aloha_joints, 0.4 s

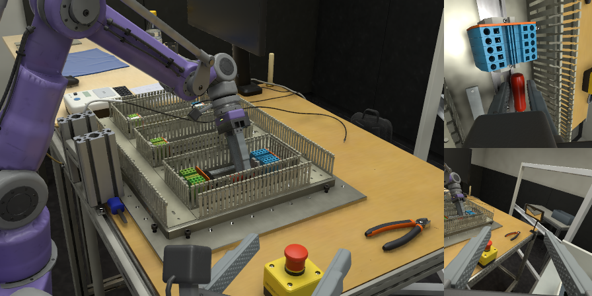R joints 14 11 107 88 91 72, 486 -63 297, 23 97 -7, 96 -22 17, 80. L joints 59 22 123 39 95 -15, 308 505 46, 38 -39 -84, 58 -60 55, 26. Torso joints 283. Camera 520 -428 593, -24 86 -45, 96 27 0
[1.032, 0.377, 2.151, 0.677, 1.653, -0.264, 0.33, 0.252, 0.195, 1.871, 1.534, 1.580, 1.263, 1.00, 0.283]

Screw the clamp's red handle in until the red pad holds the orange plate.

[0.801, 0.254, 2.020, 0.172, 1.480, -0.042, 0.33, 0.251, 0.195, 1.871, 1.534, 1.579, 1.263, 1.00, 0.283]
